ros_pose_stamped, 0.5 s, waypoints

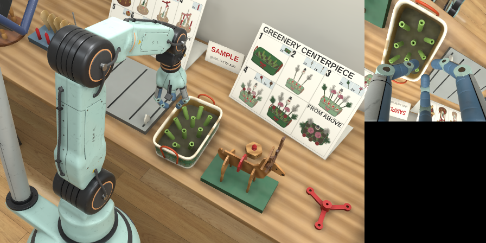R 358 -4 192, -1 -3 -100, 1 100 -3, 26, tips 0 -21 146, 18 11 147, -18 11 147. Base. Camera -354 -501 1161, 53 34 -78, 55 -84 0
pose: {position: {x: 0.3576, y: -0.0039, z: 0.1915}, orientation: {x: -0.005, y: -1.000, z: 0.013, w: 0.006}}
gripper: {position: 0.0262}
thumb: {thumb_x: 0.0000, thumb_y: -0.0212, thumb_z: 0.1465}
index: {index_x: 0.0181, index_y: 0.0108, index_z: 0.1469}
middle: {middle_x: -0.0183, middle_y: 0.0106, middle_z: 0.1466}
base: {forward: 0.0000, left: 0.0000, turn_left: 0.000}

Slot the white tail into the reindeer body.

pose: {position: {x: 0.3591, y: 0.1121, z: 0.0921}, orientation: {x: -0.005, y: -1.000, z: 0.001, w: 0.002}}
gripper: {position: 0.0263}
thumb: {thumb_x: 0.0000, thumb_y: -0.0217, thumb_z: 0.1462}
index: {index_x: 0.0181, index_y: 0.0107, index_z: 0.1469}
middle: {middle_x: -0.0189, middle_y: 0.0110, middle_z: 0.1461}
